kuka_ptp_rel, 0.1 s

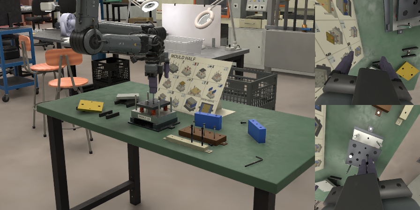R joints -11 10 -43 102 -1 -86 63, 256 -35 163, 0 0 -100, -31 -95 0, 8. L joints -17 2 1 104 -54 -87 -17, 300 200 170, 0 0 -100, -94 -34 1, 80. Torso joints 766. Base. Camera 116 -1790 622, 9 95 -29, 100 -9 -2

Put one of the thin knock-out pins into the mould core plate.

R: PTP_REL {A1 0.15, A2 -0.12, A3 -0.03, A4 -1.42, A5 0.06, A6 1.23, A7 -0.05}
R: GRIP(0.0)
